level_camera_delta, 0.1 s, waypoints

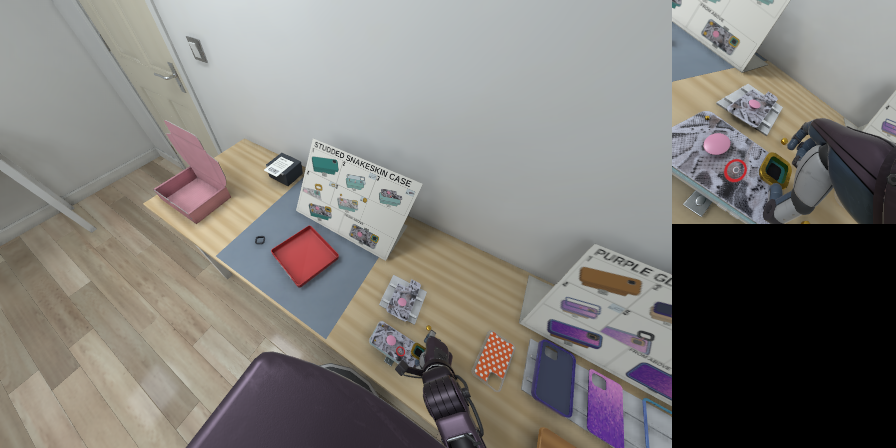R 224 711 106, -11 99 9, 57 -1 82, 31, tips 12 10 91, 13 69 91, 6 36 62, -8 34 55, -18 32 50. Base. Camera 771, 0 80 60, 100 0 0

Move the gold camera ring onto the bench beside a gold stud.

R500503500t500500500i500500500m500501500r500500500l500500500 B500500500
